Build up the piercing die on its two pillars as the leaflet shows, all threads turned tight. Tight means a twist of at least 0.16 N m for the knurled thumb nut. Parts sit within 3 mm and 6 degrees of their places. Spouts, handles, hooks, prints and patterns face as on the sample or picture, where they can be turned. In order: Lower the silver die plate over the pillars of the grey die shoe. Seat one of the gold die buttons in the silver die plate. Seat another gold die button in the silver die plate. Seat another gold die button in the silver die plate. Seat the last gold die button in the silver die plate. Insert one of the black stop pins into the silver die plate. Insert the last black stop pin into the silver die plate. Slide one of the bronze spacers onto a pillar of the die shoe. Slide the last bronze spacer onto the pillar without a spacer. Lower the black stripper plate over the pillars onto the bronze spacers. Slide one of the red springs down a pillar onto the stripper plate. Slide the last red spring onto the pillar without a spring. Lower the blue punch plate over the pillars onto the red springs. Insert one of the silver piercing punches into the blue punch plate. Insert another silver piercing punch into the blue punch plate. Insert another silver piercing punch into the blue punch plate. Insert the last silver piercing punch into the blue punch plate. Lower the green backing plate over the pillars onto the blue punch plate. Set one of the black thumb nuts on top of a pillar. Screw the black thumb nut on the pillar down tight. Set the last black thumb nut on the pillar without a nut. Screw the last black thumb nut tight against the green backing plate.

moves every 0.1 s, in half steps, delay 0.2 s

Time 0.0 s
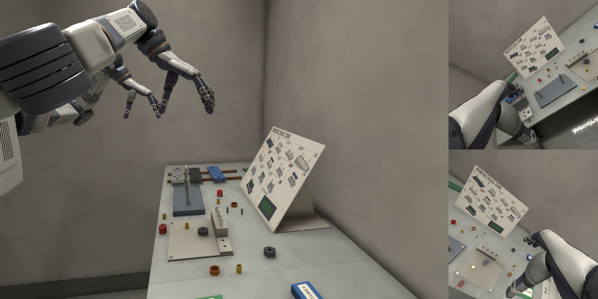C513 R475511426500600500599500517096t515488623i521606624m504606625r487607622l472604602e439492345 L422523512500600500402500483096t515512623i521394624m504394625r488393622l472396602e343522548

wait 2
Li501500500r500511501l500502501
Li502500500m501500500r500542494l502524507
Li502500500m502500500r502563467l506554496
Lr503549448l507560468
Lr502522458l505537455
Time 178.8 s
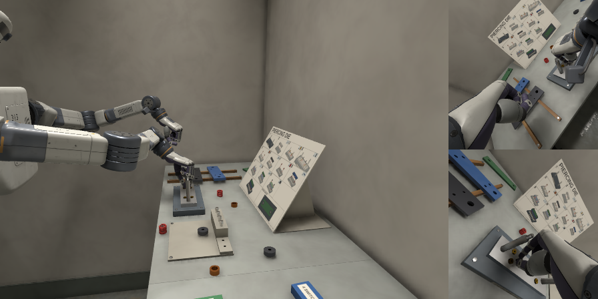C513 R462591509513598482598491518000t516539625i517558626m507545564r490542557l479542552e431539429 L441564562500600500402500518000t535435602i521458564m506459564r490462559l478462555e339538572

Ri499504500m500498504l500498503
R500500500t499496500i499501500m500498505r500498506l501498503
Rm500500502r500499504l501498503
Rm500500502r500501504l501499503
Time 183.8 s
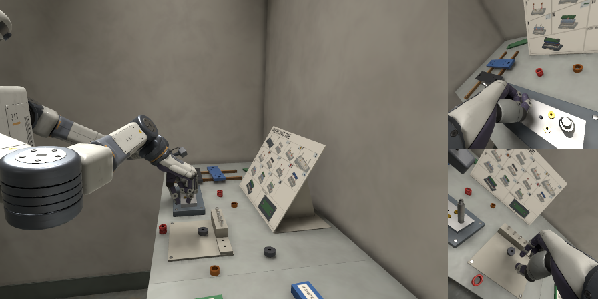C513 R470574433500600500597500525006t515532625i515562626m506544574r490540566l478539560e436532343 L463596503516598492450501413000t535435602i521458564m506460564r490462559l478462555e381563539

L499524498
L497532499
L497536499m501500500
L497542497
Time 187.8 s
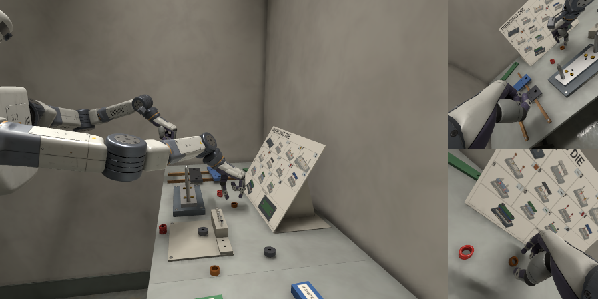C513 R508595490503600500598497517021t515522624i515571626m506544575r490540566l478539560e438539414 L435562559501600498400501502000t535435602i521458564m505460564r490462558l478462555e332535574

L490488533504522501500
hold
L499500503
hold
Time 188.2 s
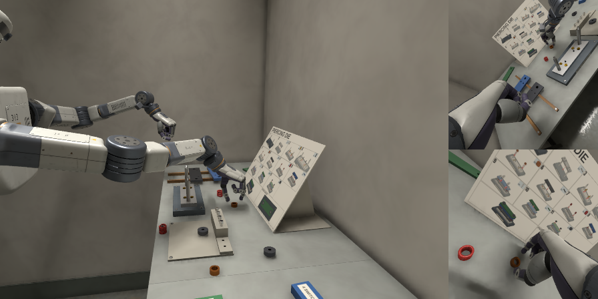C513 R509596490504600500598496517021t515522624i515571626m506544575r490540566l478539560e438540415 L433559566500600500402500518000t535435602i521458564m505460564r490462558l478462555e330532574

hold
R500508500
R500516500
R498522501
R500522500t500505500i500495500
R500518500t501506499i501494499m500500499r500500499l501500499
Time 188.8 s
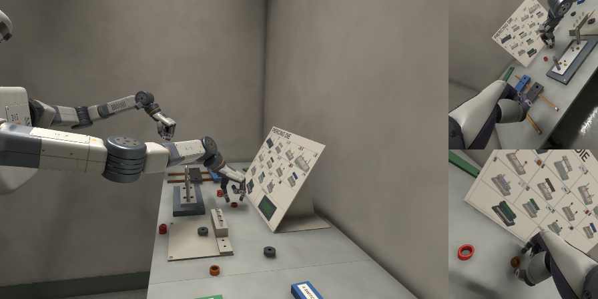C513 R509598490504600500598496517021t515522624i515571626m506544575r490540566l478539560e438541415 L433559566500600500402500518000t535435602i521458564m505460564r490462558l478462555e330532574

R500512500t500504500i500496500r500501500l501500500
Rt500504499i500495499r500500499
Rt500501500i499500500m500500501r500500501
Rt500503499i500496499m501500500r500500499
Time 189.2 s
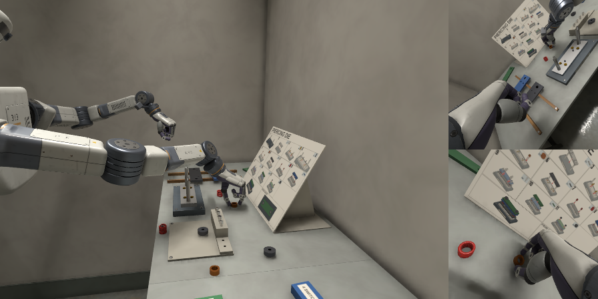C513 R509601490504600500598496517013t515527624i515566626m506544574r490540566l479539559e437542416 L433559566500600500402500518000t535435602i521458564m505460564r490462558l478462555e330532574

Rt501506499i501493498m500500497r500500497l500500498
hold
Rm500500497r500500497l501500497
Rt500505499m500500497r500500497
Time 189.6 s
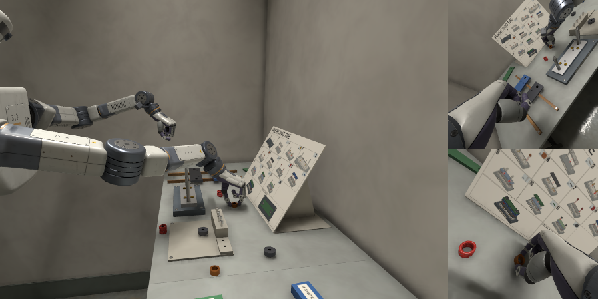C513 R509601490504600500598496517010t515529624i515564625m506544572r490540564l479539558e437542416 L433559566500600500402500518000t535435602i521458564m505460564r490462558l478462555e330532574

Rm500500497l501501497
Rm500500497r500500497
Rt500506499m500500497l500500498
R500496500m500500497r500501498l500501498
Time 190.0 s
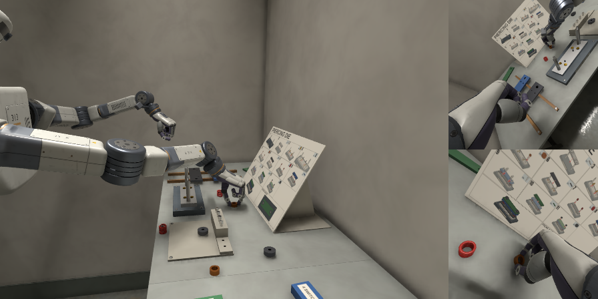C513 R509601490504600500598496517010t515529624i515563625m506544568r490540561l479539555e437542416 L433559566500600500402500518000t535435602i521458564m505460564r490462558l478462555e330532574

R500488500
R494474506e504484494
R478462516m500501499r499501499l500501499e508476493
R457452529
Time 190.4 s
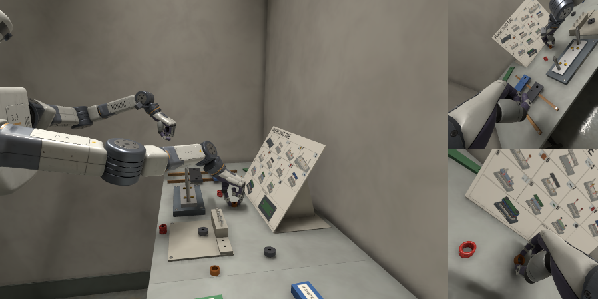C513 R508600490504600500598496517009t515529624i515564625m506544565r491541558l479540553e438541415 L433559566500600500402500518000t535435602i521458564m505460564r490462558l478462555e330532574

R435446540
R421444549
R414444553
R413444556e495466523
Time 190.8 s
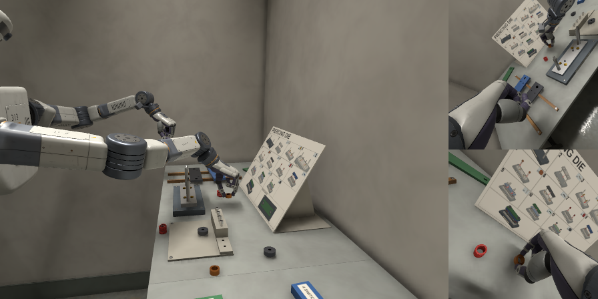C513 R498589497504600501598496517010t515529624i515564625m506545564r490542558l479541552e439537415 L433559566500600500402500518000t535435602i521458564m505460564r490462559l478462555e330532574

R415444555e493456532
R417444554e490454533
R414444553
R415444555
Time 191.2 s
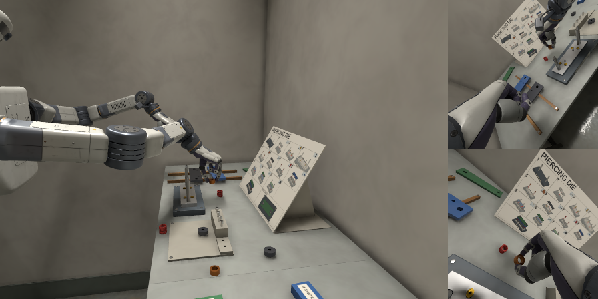C513 R484580506504600501598496517010t515529624i515564625m506545564r490542558l479541552e438530420 L433559566500600500402500518000t535435602i521458564m505460564r490462558l478462555e330532574

R417446554
R425452547
R440466536
R461484523
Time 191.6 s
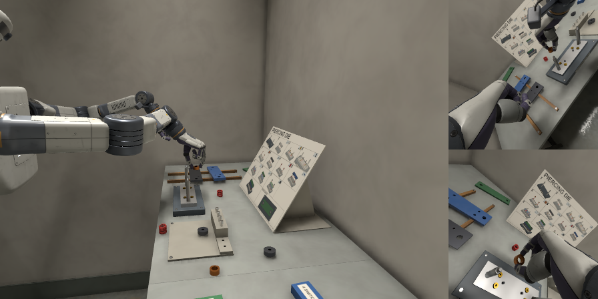C513 R468570516504600500598496517010t515529624i515564625m506545564r490542558l479541552e433525429 L433559566500600500402500518000t535435602i521458564m505460564r490462558l478462555e330532574

R483504512
R495512504
R500512500
hold
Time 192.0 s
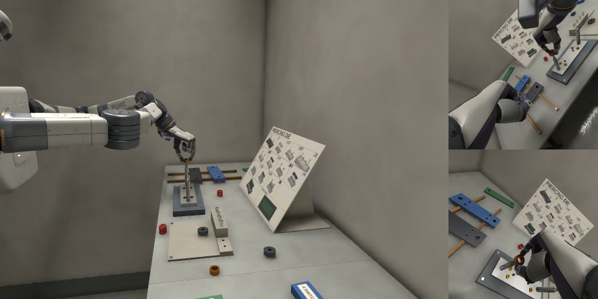C513 R461568520504600500598496517010t515529624i515564625m506545564r490542558l479541552e431525432 L433559566500600500402500518000t535435602i521458564m505460564r490462558l478462555e330532574

hold
hold
R500506500499500498500
R502514499
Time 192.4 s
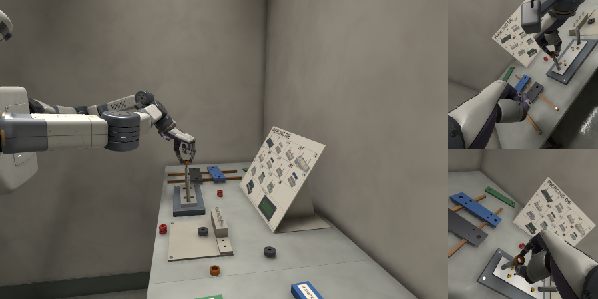C513 R461568520504600500598496517010t515529624i515564625m506545564r490542558l479541552e431525432 L433559566500600500402500518000t535435602i521458564m505460564r490462558l478462555e330532574

R500520500
R500522500
R499522498
R500524500
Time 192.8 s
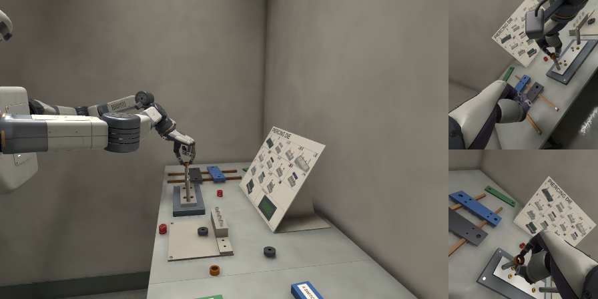C513 R461572520505600500598496517010t515529624i515564625m506545564r490542558l479541552e431527432 L433559566500600500402500518000t535435602i521458564m505460564r490462558l478462555e330532574

R500530500504500499500e503510495
R500536500509500501500
R501542496520500504500
R502546493532498507500
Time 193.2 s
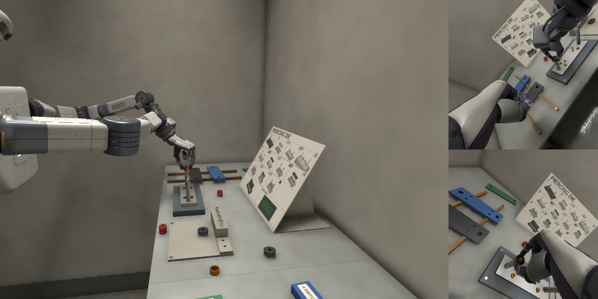C513 R461577520505600502598495517010t515529624i515564625m506545564r490542558l479541552e432529431 L433559566500600500402500518000t535435602i521458564m505460564r490462558l478462555e330532574

R503546491538498507500
R501546491538498507500
R500542494533498506500
R501538496529498505500
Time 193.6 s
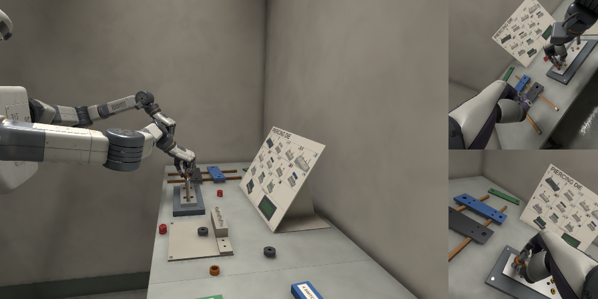C513 R461586519500596526598495517010t515529624i515564625m506545564r490542558l479541552e436539420 L433559566500600500402500518000t535435602i521458564m505460564r490462558l478462555e330532574

R501530497518500503500
R499522498509500501500
R500512500
Rt500505499i500496500
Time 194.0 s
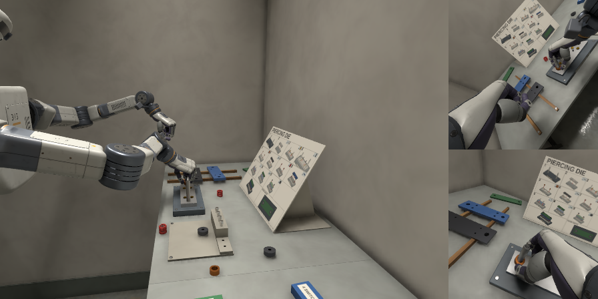C513 R461591519498593536598495517010t515530624i515563625m506545564r490542558l479541552e437545414 L433559566500600500402500518000t535435602i521458564m505460564r490462558l478462555e330532574

Rt500502500i500499500
Rt500499500i500501500
Rt500496500i500503500
Rt500495500i500505500
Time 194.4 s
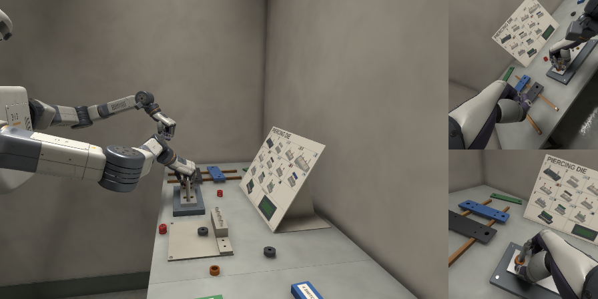C513 R461592519498593537598495517011t515529624i515565625m506545564r490542558l479541552e437546413 L433559566500600500402500518000t535435602i521458564m505460564r490462558l478462555e330532574

Rt500494500i500505500m500500502r500500502l500499503
Ri500504500m500500506l500499504
Rm500500506r500499506l500499502
Rm500500506l500500502
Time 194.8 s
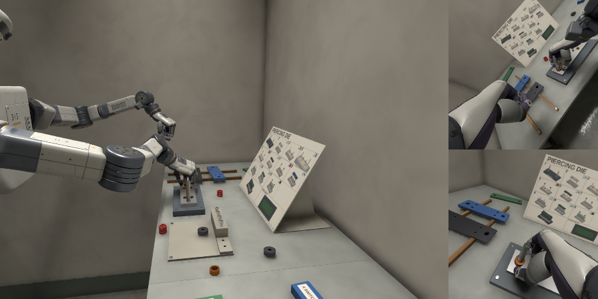C513 R461592519498593536598495517020t515523624i515570625m506545567r490542559l478540555e437546414 L433559566500600500402500518000t535435602i521458564m505460564r490462558l478462555e330532574

Ri500501500m500499504r500499505
Rm500499503r500500502l500500502
Rr500500502
Rl500500502
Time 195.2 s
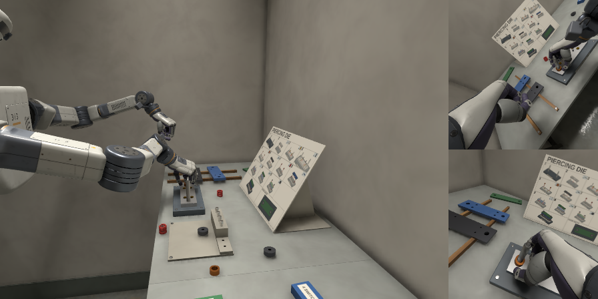C513 R461592519498593536598495517021t515522624i515572625m507543574r490540566l478540557e437546414 L433559566500600500402500518000t535435602i521458564m505460564r490462558l478462555e330532574

Rl501500501
R501488491l501500501e508488491
R507466475e517478475
R516444451l500499501e528470449
R522432424e532470424
R526428405e533468407
